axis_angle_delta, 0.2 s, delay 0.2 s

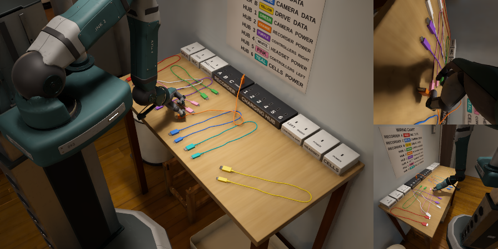R 78 459 16, 49 42 -76, -65 76 0, 16, tips 15 25 106, 17 69 108, 7 43 74. Base. Camera 781 -290 897, -50 53 -68, 76 65 -5

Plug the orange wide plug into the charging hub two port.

position: -0.9 0.5 -0.4; rotation: -0.18 -0.04 0.98 1.1; gripper: 1.7; thumb: 0.5 -0.1 0.1; index: 0.0 0.0 0.0; middle: 0.0 0.0 0.0
base: 0.0 0.0 0.0
